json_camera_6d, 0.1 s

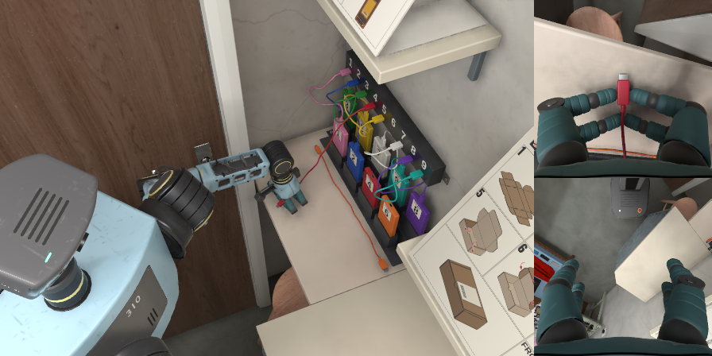R -86 311 619, 6 60 80, 49 -72 50, 112, tips 19 -66 131, 19 66 131, -19 66 131, -19 -66 131. L 63 64 1503, 17 52 84, -56 -65 52, 11, tips 19 14 109, 19 -14 109, -19 -8 109, -19 8 109. Base. Camera 1240, -6 -60 -80
{"right": {"position": [-0.086, 0.311, 0.619], "rotation": [-0.871, -0.360, 0.335, 0.488, -0.716, 0.499], "gripper": 0.112, "thumb": [0.019, -0.066, 0.131], "index": [0.019, 0.066, 0.131], "middle": [-0.019, 0.066, 0.131], "ring": [-0.019, -0.066, 0.131]}, "left": {"position": [0.063, 0.064, 1.503], "rotation": [-0.812, 0.555, -0.178, -0.558, -0.650, 0.517], "gripper": 0.011, "thumb": [0.019, 0.014, 0.109], "index": [0.019, -0.014, 0.109], "middle": [-0.019, -0.008, 0.109], "ring": [-0.019, 0.008, 0.109]}, "base": [0.000, 0.000, 0.000]}

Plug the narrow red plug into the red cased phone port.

{"right": {"position": [-0.086, 0.311, 0.619], "rotation": [-0.871, -0.360, 0.335, 0.488, -0.716, 0.500], "gripper": 0.112, "thumb": [0.019, -0.066, 0.131], "index": [0.019, 0.066, 0.131], "middle": [-0.019, 0.066, 0.131], "ring": [-0.019, -0.066, 0.131]}, "left": {"position": [0.064, 0.064, 1.503], "rotation": [-0.812, 0.556, -0.178, -0.558, -0.649, 0.517], "gripper": 0.007, "thumb": [0.019, 0.011, 0.107], "index": [0.019, -0.010, 0.107], "middle": [-0.019, -0.005, 0.107], "ring": [-0.019, 0.005, 0.107]}, "base": [0.000, 0.000, 0.000]}
